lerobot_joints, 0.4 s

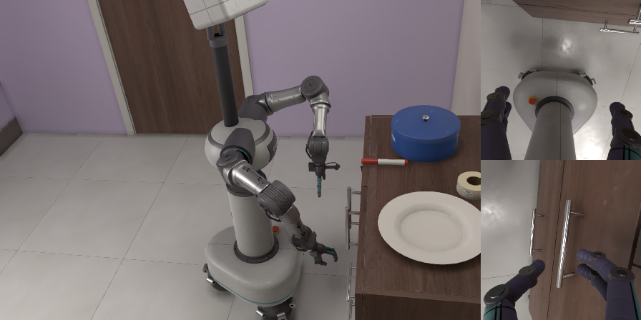R joints 105 45 11 111 -22 24 -39, 324 -246 163, 50 22 -84, 82 20 54, 27, tips 0 -20 96, 8 19 97, -8 19 97. L joints 112 5 59 105 106 58 -1, 276 -7 290, 0 0 -100, 0 -100 0, 83, tips 0 50 96, 8 -49 97, -8 -49 97. Torso joints 22. Camera 469 -1485 1485, -25 78 -57, 97 22 -13
{"right_j1.pos": 104.8, "right_j2.pos": 45.4, "right_j3.pos": 11.1, "right_j4.pos": 111.0, "right_j5.pos": -21.7, "right_j6.pos": 24.5, "right_j7.pos": -38.9, "right_grip.pos": 33, "right_thumb_x.pos": 0.0, "right_thumb_y.pos": -19.7, "right_thumb_z.pos": 95.8, "right_index_x.pos": 7.6, "right_index_y.pos": 19.0, "right_index_z.pos": 97.0, "right_middle_x.pos": -7.6, "right_middle_y.pos": 19.0, "right_middle_z.pos": 97.0, "left_j1.pos": 111.9, "left_j2.pos": 5.4, "left_j3.pos": 59.1, "left_j4.pos": 105.4, "left_j5.pos": 106.4, "left_j6.pos": 58.1, "left_j7.pos": -0.8, "left_grip.pos": 100, "left_thumb_x.pos": 0.0, "left_thumb_y.pos": 50.0, "left_thumb_z.pos": 96.0, "left_index_x.pos": 7.6, "left_index_y.pos": -49.3, "left_index_z.pos": 96.7, "left_middle_x.pos": -7.6, "left_middle_y.pos": -49.3, "left_middle_z.pos": 96.7, "t1.pos": 21.6}

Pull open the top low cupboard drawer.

{"right_j1.pos": 93.3, "right_j2.pos": 45.2, "right_j3.pos": 20.4, "right_j4.pos": 103.7, "right_j5.pos": -19.9, "right_j6.pos": 29.2, "right_j7.pos": -32.3, "right_grip.pos": 33, "right_thumb_x.pos": 0.0, "right_thumb_y.pos": -19.5, "right_thumb_z.pos": 95.9, "right_index_x.pos": 7.6, "right_index_y.pos": 19.7, "right_index_z.pos": 97.2, "right_middle_x.pos": -7.6, "right_middle_y.pos": 19.7, "right_middle_z.pos": 97.2, "left_j1.pos": 111.9, "left_j2.pos": 5.4, "left_j3.pos": 59.1, "left_j4.pos": 105.4, "left_j5.pos": 106.4, "left_j6.pos": 58.0, "left_j7.pos": -0.8, "left_grip.pos": 100, "left_thumb_x.pos": 0.0, "left_thumb_y.pos": 50.0, "left_thumb_z.pos": 96.0, "left_index_x.pos": 7.6, "left_index_y.pos": -49.3, "left_index_z.pos": 96.7, "left_middle_x.pos": -7.6, "left_middle_y.pos": -49.3, "left_middle_z.pos": 96.7, "t1.pos": 21.6}
